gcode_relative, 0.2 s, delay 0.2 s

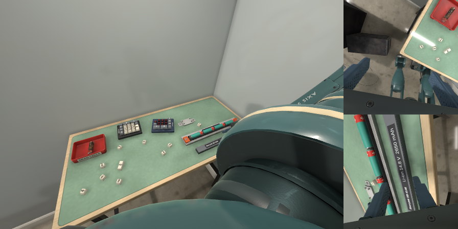R 214 -478 856, 54 -15 -83, -80 20 -56, 44. L 419 198 1115, 0 0 -100, 0 -100 0, 110. Base. Head -39 41. Camera 94 -54 1307, 58 -48 -66, -64 -77 0

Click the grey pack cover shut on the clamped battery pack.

T1 G91 G1 X3.6 Y-0.9 Z3.7 A2.3 B8.3 C0.2 S43.7
